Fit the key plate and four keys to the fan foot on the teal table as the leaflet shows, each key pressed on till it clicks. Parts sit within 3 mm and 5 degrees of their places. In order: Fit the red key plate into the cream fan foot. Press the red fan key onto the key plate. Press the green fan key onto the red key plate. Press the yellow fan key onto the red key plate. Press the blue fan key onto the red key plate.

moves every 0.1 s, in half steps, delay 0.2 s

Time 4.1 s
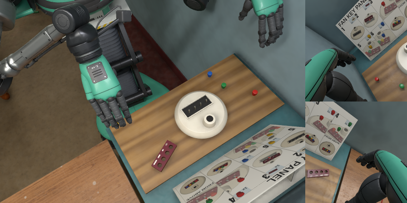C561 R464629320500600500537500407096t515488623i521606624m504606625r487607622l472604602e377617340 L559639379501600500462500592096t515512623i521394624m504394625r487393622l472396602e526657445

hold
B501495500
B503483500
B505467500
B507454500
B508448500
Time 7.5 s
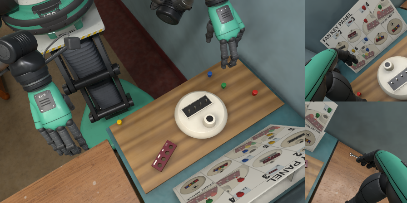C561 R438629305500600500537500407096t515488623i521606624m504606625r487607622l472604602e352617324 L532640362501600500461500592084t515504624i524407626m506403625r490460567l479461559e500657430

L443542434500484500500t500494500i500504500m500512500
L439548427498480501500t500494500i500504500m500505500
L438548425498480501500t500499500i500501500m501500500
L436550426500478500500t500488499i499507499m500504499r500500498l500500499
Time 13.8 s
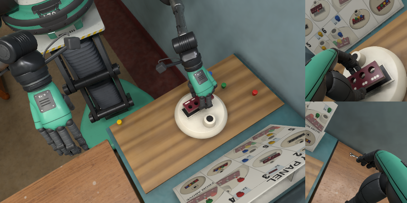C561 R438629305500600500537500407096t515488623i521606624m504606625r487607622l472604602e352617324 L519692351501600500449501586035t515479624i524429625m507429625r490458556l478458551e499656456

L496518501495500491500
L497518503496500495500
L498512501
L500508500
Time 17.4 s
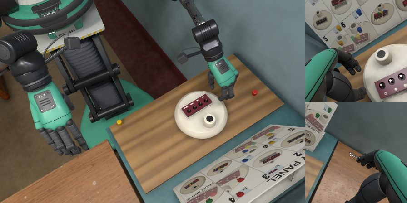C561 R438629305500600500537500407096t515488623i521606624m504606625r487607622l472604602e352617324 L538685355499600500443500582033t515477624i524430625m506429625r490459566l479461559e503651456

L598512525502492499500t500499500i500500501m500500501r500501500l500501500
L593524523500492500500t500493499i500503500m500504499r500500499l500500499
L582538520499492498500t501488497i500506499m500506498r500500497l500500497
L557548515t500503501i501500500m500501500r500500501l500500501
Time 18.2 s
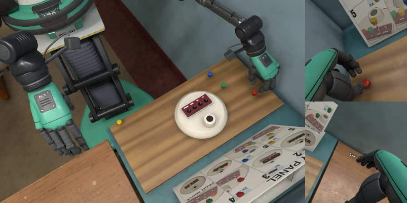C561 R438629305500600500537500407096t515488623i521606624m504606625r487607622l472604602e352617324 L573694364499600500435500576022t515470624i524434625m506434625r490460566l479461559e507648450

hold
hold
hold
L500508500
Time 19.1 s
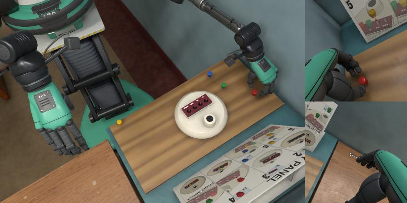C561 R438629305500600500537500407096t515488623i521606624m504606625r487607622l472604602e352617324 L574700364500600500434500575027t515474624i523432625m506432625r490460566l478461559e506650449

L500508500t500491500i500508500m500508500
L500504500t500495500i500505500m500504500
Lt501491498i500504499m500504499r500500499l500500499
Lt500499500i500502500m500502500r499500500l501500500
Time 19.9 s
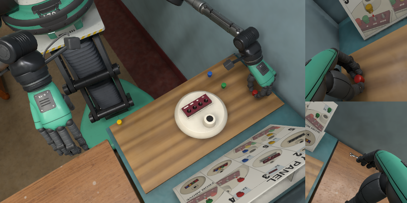C561 R438629305500600500537500407096t515488623i521606624m504606625r487607622l472604602e352617324 L574705364500600500434500575014t515468624i524439626m506439625r490460566l479461559e505652448

L500476500i498511496m499511495l501500497
L496454499500502500500i498513495m500512494r500500497l501499497
L487436498500504500500i497514495e514478519
L465426494500508500500i497514495r500500497l500500498
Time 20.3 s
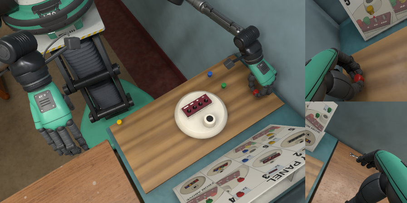C561 R438629305500600500537500407096t515488623i521606624m504606625r487607622l472604602e352617324 L574703364500600500434500575009t516463623i524439625m506439625r490460563l479461557e506651449

L442428489500510500500t502477490m499512495r500499497l500500498
L419446484501510502500
L406464482501510502500r500499497l500499498
L397482480501512502500
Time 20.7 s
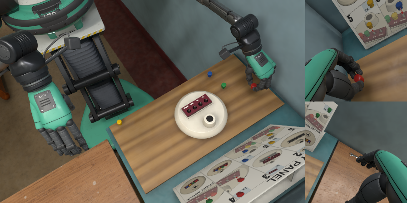C561 R438629305500600500537500407096t515488623i521606624m504606625r487607622l472604602e352617324 L567689363501600500438501578009t516464623i523440625m506439624r490460560l479460554e507647454

L395494479501512502500
L398502478501512502500r500499499l500499499
L405508480501510502500
L421512483500506500500
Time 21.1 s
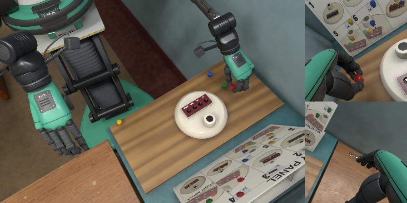C561 R438629305500600500537500407096t515488623i521606624m504606625r487607622l472604602e352617324 L549684359501600500443501582009t516463623i523440625m505440624r490459557l478459552e505649458

L438516488500504500500r500499499
L462518491
L482516495501502502500
L493510498
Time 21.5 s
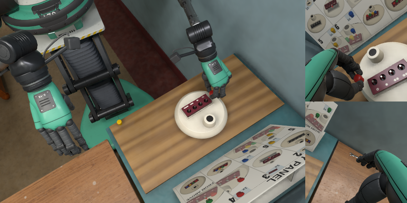C561 R438629305500600500537500407096t515488623i521606624m504606625r487607622l472604602e352617324 L529687356501600500449500586009t516463623i523440625m505440624r490458557l478458551e502652459

hold
hold
L500500500
hold
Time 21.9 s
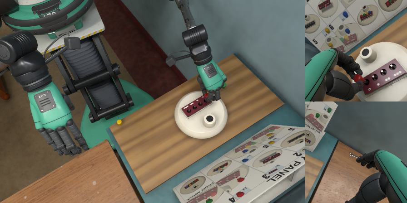C561 R438629305500600500537500407096t515488623i521606624m504606625r487607622l472604602e352617324 L527689355500600500449500586009t516463623i523440625m505440624r490458556l478458551e501653459

L498502501495500497500
L497506503492500496500
L497510505492500496500
L499510503495500497500
L498510501497500497500t501477491
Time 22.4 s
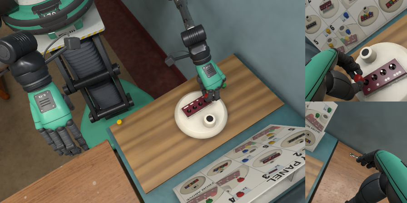C561 R438629305500600500537500407096t515488623i521606624m504606625r487607622l472604602e352617324 L527690355501600498449503586009t516463623i523440625m505440624r490458556l478458551e499654460

L500510500497500499500
L498510501
L500510500
L498510501
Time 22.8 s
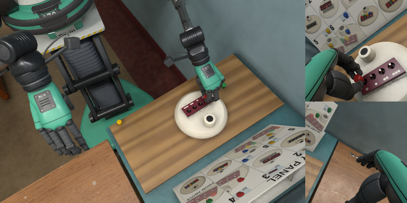C561 R438629305500600500537500407096t515488623i521606624m504606625r487607622l472604602e352617324 L527692355503600494449506586009t515464624i523440625m505439625r490458556l478458551e498655462

L498508501
L500510500
L500510500
hold
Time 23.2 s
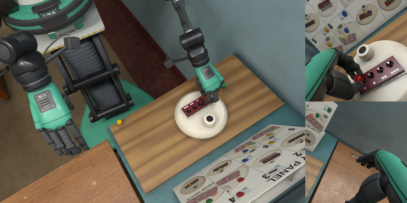C561 R438629305500600500537500407096t515488623i521606624m504606625r487607622l472604602e352617324 L526694355503600494450506586009t515464624i523440625m505440625r490458556l478458551e497655462

hold
L500506500
L500512500
L500516500
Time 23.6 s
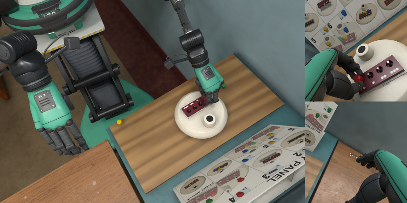C561 R438629305500600500537500407096t515488623i521606624m504606625r487607622l472604602e352617324 L526695355503600494450506586009t515464624i523440625m505439625r490458556l478458551e497655462

L501518502
L500516500
hold
L500512500
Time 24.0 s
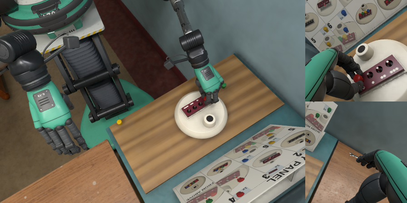C561 R438629305500600499537500407096t515488623i521606624m504606625r487607622l472604602e352617324 L526696355503600494450507586009t515464624i523440625m505440624r490458556l478458551e496656462

L500506500
L500500500
L500496500
hold
hold
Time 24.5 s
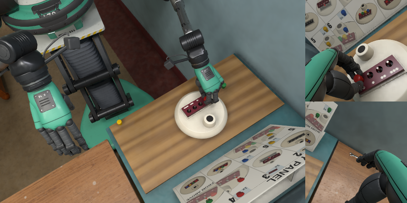C561 R438629305500600500537500407096t515488623i521606624m504606625r487607622l472604602e352617324 L526695355503600494450506586009t515464624i523440625m505439625r490458556l478458551e497656462

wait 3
L500496500
hold
hold
Lt501488496i499507498m500506498
L500498500t500499500i500501500m500501500
Lt500501500i500499500m500499500
Lt500501500i500498500m500498500
Lt500501499i500498499m500498499
L498496501t500502500i500497500m500497500
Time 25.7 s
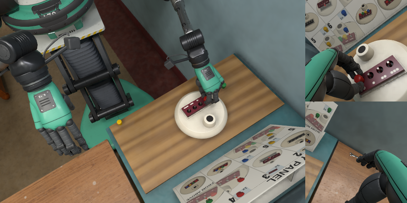C561 R438629305500600500537500407096t515488623i521606624m504606625r487607622l472604602e352617324 L527695355503600494449506586013t515466624i524438625m505438625r490458556l478458551e497655462

L498488501t500508500i500494500m500494500r500500503l500501501
L501476502i500496500m501495500r500501504l501503503
L512458511502498499500m501498500r500503504l501502505
L525446526503494501500r500502505
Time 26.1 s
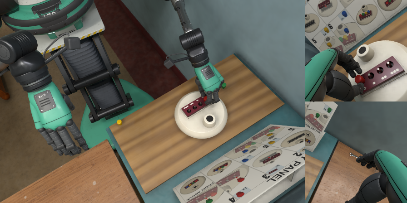C561 R438629305500600500537500407096t515488623i521606624m504606625r487607622l472604602e352617324 L526693355503600494449506586022t515470624i524434625m505433625r490458557l478459552e497655462

L549458547503490503500r500500504l500500502
L567480565505486503500r500500504l500500502
L573510571505484503500
L565532565505486503500r500500502l500500502
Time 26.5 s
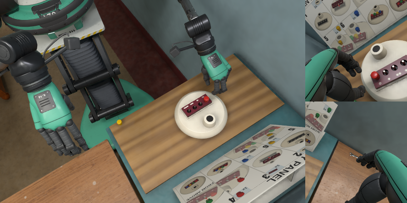C561 R438629305500600500537500407096t515488623i521606624m504606625r487607622l472604602e352617324 L534685362502600496445504583027t515474624i524433625m506433625r490460563l478461556e499652465

L546550546505488503500
L527556525504492501500r500500501l501500502
L509546510503494501500
L503530501
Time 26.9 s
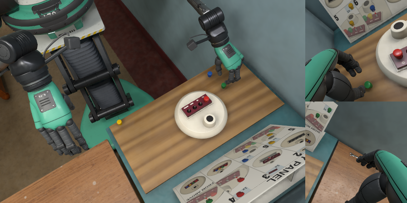C561 R438629305500600500537500407096t515488623i521606624m504606625r487607622l472604602e352617324 L545692374500600499437501578027t515474624i524433625m506433625r490460565l478461558e496651470

L500514500
hold
hold
hold
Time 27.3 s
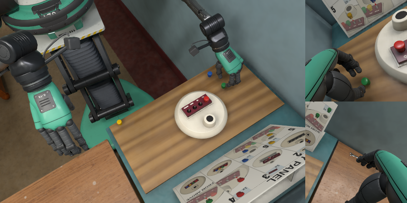C561 R438629305500600500537500407096t515488623i521606624m504606625r487607622l472604602e352617324 L546698374500600500436500577027t515474624i524433625m506433625r490460566l479461560e495653470

L499510498
L499520498
L499528498
L500530500
L500524500
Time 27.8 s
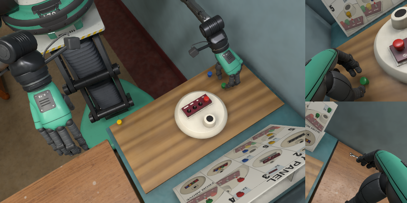C561 R438629305500600500537500407096t515488623i521606624m504606625r487607622l472604602e352617324 L546700374500600500436500577027t515474624i524433625m506433625r490460566l479461560e495653470

L500514500t500498500i500501500m500502500
L500508500t500492500i500507500m500508500
Lt500489500i500510500m500511500
L500502500t500498500i499500500m500501500
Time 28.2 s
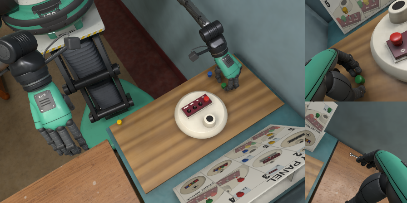C561 R438629305500600500537500407096t515488623i521606624m504606625r487607622l472604602e352617324 L546705374500600500436500577026t515474624i524433625m506433625r490460566l479461560e494654469

Lt501489497i499504499m500504498r500500498l500500498
Lt503479492i498508497m500508495r500500497
Lt503474489i498513495m499513494l500500497
L500498500i498513495r500500497l501500497
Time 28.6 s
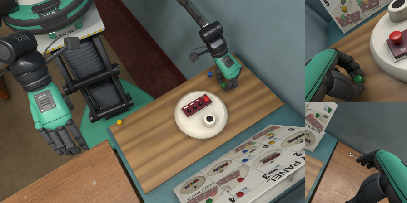C561 R438629305500600500537500407096t515488623i521606624m504606625r487607622l472604602e352617324 L546705374500600500436500577015t515468624i523438625m506439625r490460566l479461560e493655469

L500488500i498514495r500500497
L500476500t502481492i499512496m500511495r500500497l501499498
L497456499500502500500t501486495i499509497m501508497r500500497l500500498
L494438494500504500500l500500498
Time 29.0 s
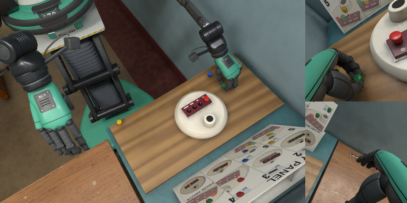C561 R438629305500600500537500407096t515488623i521606624m504606625r487607622l472604602e352617324 L546705374500600500436500577009t515464623i523439625m505440624r490460562l479461556e494654469

L480424483500508500500t501485495m500508497r500499497l500500498
L464422467500510500500l500499498e527478491
L446440450500512500500
L434464437500514500500t501483494i498509497r499499499l500499499
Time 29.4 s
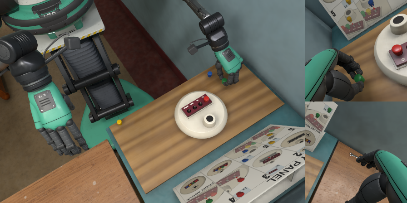C561 R438629305500600500537500407096t515488623i521606624m504606625r487607622l472604602e352617324 L544693372500600500438500579010t515465623i524439625m507440625r491460559l479460553e496652470

L429486435500512500500t502482493i498510497m500509496r499499499l500499499
L432498438500510500500t502480492i498511496m499510495
L441510447500508500500t502479492m499511495r500499499l500499499
L456518460500506500500r500498499
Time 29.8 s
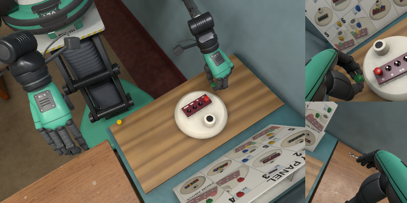C561 R438629305500600500537500407096t515488623i521606624m504606625r487607622l472604602e352617324 L532684361501600500445500584010t515465623i524439625m506440625r490459557l479459552e501650464

L473520475
L486518490
L495510497
hold
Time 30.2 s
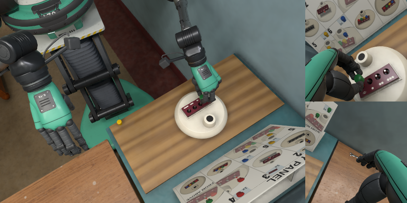C561 R438629305500600500537500407096t515488623i521606624m504606625r487607622l472604602e352617324 L522688352501600501449500586010t515464623i524439625m505441624r490457556l478458551e501653457

L500500500498502501500
hold
hold
hold
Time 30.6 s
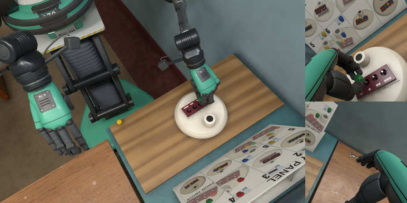C561 R438629305500600500537500407096t515488623i521606624m504606625r487607622l472604602e352617324 L521689352500600500449500586010t515464623i524439625m505441624r490457556l478458551e501654457

hold
hold
L501500502
hold
L500500500
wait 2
L500502500
L501504502498500501500
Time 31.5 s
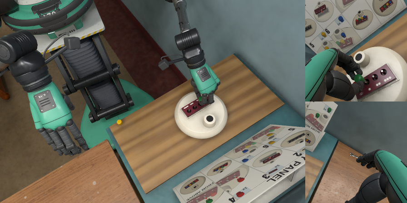C561 R438629305500600500537500407096t515488623i521606624m504606625r487607622l472604602e352617324 L522689352500600499449501586010t515464623i524439625m505441624r490457556l478458551e501654457

L501506502496500501500t501480492i498512496m500510496
L500508500
L498512501497500499500
L498512501
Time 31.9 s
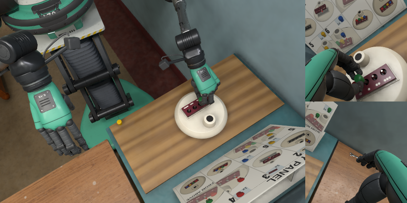C561 R438629305500600500537500407096t515488623i521606624m504606625r487607622l472604602e352617324 L522690352500600498450502586010t515464623i524440625m505441625r490457556l478458551e500654458

L500510500
L500508500t502479491i498512495m500511495
L498508501t502478491
L498508501i498513495
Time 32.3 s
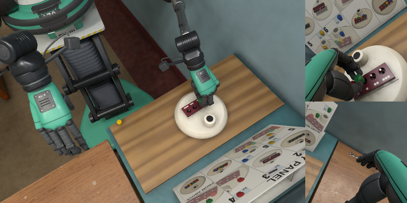C561 R438629305500600500537500407096t515488623i521606624m504606625r487607622l472604602e352617324 L522692352500600497450503586009t514464623i524440625m505441625r490457556l478458551e499655458

L500510500t502477490m500511494
L500510500
L500508500
hold
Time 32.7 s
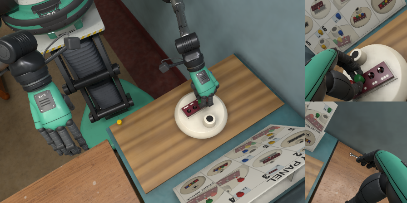C561 R438629305500600500537500407096t515488623i521606624m504606625r487607622l472604602e352617324 L522694352500600497450503586009t514464623i524440625m506441625r490457556l478458551e499655459

Lt504478491
hold
hold
L500506500
